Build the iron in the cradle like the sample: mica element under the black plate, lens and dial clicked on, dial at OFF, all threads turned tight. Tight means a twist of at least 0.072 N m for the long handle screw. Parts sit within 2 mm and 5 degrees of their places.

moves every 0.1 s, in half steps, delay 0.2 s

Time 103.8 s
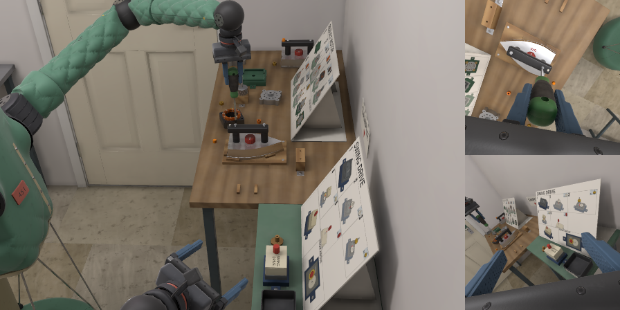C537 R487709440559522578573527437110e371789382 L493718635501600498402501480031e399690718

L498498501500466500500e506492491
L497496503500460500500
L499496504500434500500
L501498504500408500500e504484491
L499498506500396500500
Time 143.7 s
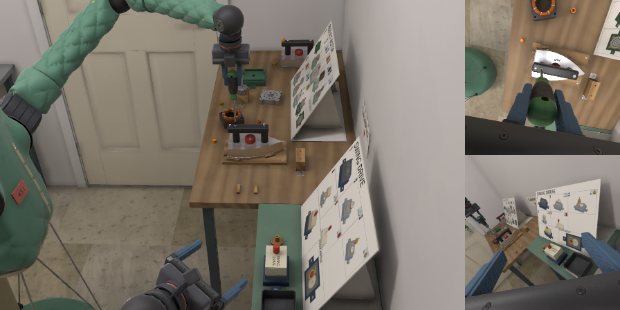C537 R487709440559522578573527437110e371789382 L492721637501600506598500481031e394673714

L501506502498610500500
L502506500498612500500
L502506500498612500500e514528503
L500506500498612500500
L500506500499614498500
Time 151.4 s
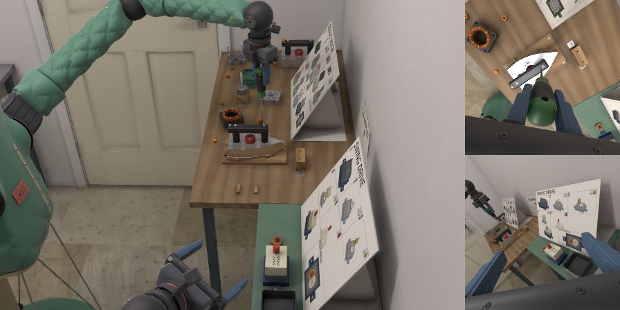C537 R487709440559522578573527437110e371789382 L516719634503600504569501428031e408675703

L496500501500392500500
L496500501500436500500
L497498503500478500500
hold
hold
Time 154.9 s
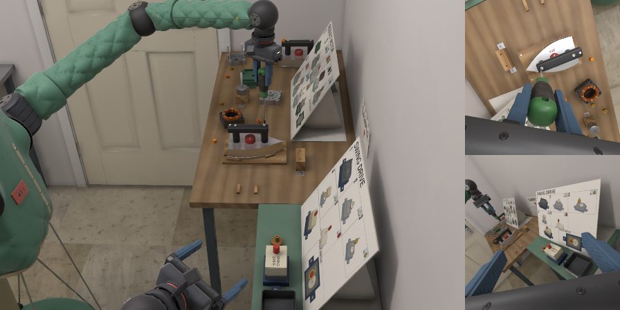C537 R487709440559522578573527437110e371789382 L516719634497600497426500567031e414691705

L497514503498540501500
L497514503498566501500
L495512503500588502500e515514489
L497506503500562502500
L498498501500516502500
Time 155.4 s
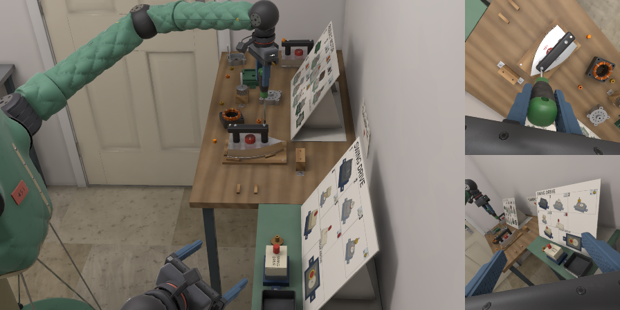C537 R487709440559522578573527437110e371789382 L515719634496600498467500594031e415693705

L496496501500460502500
L496496499500416500500
L498496500500396500500e501490494
L498496500500392500500
L500496500500392498500
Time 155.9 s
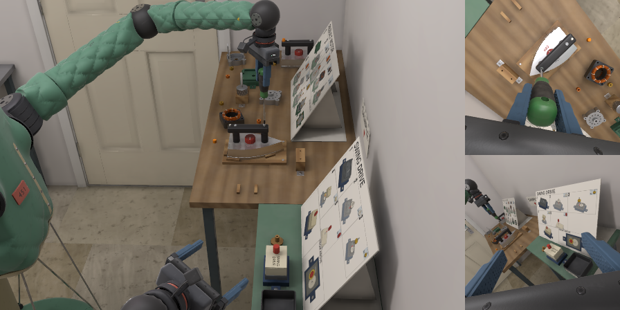C537 R487709440559522578573527437110e371789382 L516719634496600497445500583031e415693705

L500498500500392498500e499490496
L500498502500414500500
L500496502498444500500
L499498504500460500500
L499498504500464500500e506494491
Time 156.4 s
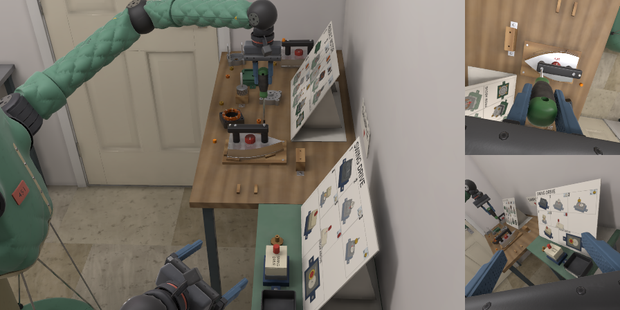C537 R487709440559522578573527437110e371789382 L516719633500600495400500508031e413689706

L498496501500464500500
L498496501500464500500
L499498504500448500500
L501498504500420500500e505490489
L499498504500400498500
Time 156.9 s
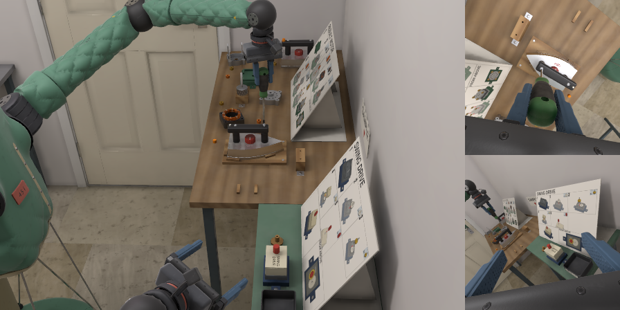C537 R487709440559522578573527437110e371789382 L516719634501600495404500471031e412687706

L497496503500396498500
L497496503500396500500e503480486
L499498506500392500500
L499496506500392498500
L497498503500392500500e507480481
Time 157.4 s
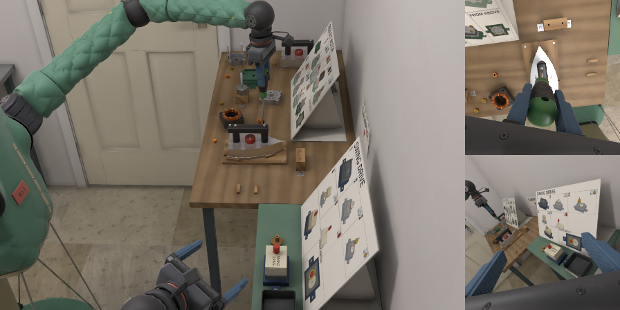C537 R487709440559522578573527437110e371789382 L517719634505600499467500406031e410682705

L497496503500392500500
L497496503500392500500
L495496505500392500500e510480478
L495498505500390500500
L493496502500388498500
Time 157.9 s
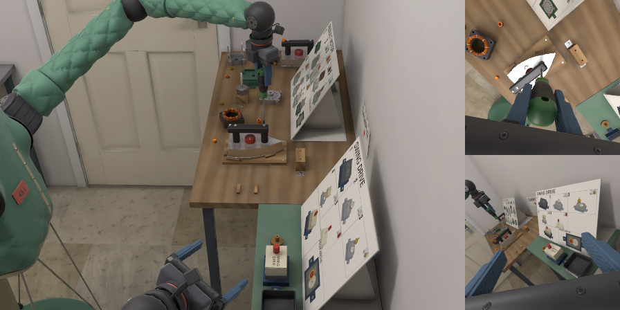C537 R487710440559522578573527437110e371789382 L517719635504600503563500423031e409676703

L494496501500386500500e511478474
L496498501500396500500
L498496501500434500500
L497498503500478500500
L497498503500496500500
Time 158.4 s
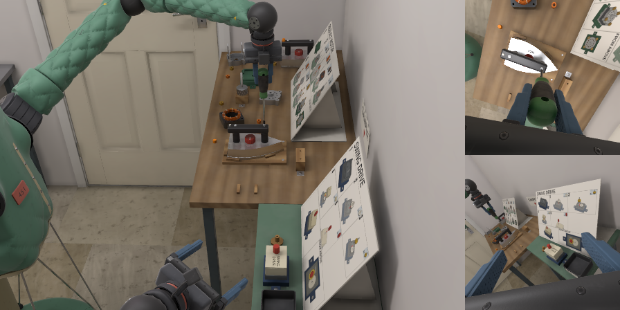C537 R487709440559522578573527437110e371789382 L516719635499600506599500511031e408669699

hold
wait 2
L499500504
L499506504
L499510504500508500500
L500508502498548500500
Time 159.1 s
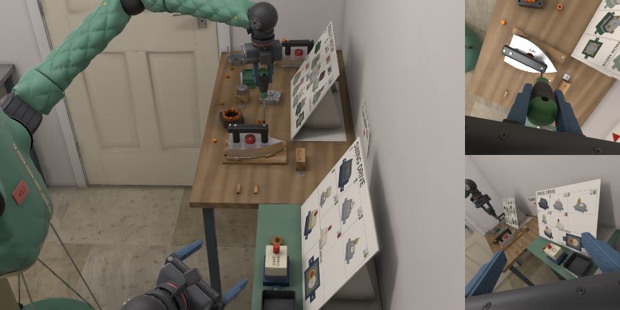C537 R487709440559522578573527437110e371789382 L516719635499600506599500515031e408669699

L500508502498590500500e514526503
L501508502498608500500e511528507
L501508502498612500500e513532507
L500508500498614500500e515534508
L500506500500610500500e515532506
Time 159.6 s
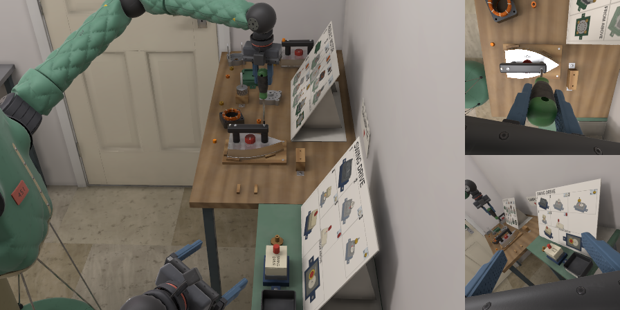C537 R487710440559522578573527437110e371789382 L516720635502600505592500461031e408672701

L500506500500608500500
L498506500498608500500
L498506500498610500500e514530501
L498506500500610500500
L498506500500610500500
